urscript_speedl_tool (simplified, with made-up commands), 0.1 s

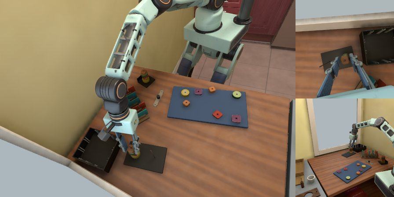R -183 597 215, -6 96 -26, -97 0 23, 39. Base. Camera 689, -15 80 59, 98 19 0

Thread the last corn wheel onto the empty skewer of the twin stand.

speedl(in_tool([0.013, 0.001, -0.047, 0.00, 0.00, 0.00]), a=5)
rq_move(183)
set_base([0.000, 0.000, 0.00])
